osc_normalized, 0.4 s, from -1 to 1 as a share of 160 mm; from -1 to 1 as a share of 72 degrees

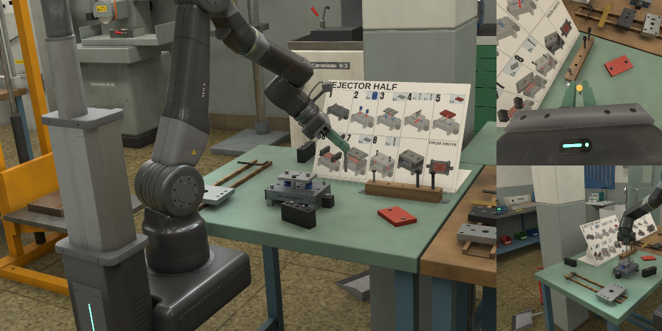R 534 -200 149, 34 -60 -72, -86 -50 1, 12. Base. Camera -932 -913 652, 78 54 -31, 55 -83 -8

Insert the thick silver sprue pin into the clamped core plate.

[-0.339, 0.487, 0.106, -0.007, -0.007, 0.091, 1.00, 0.000, 0.000, 0.000]
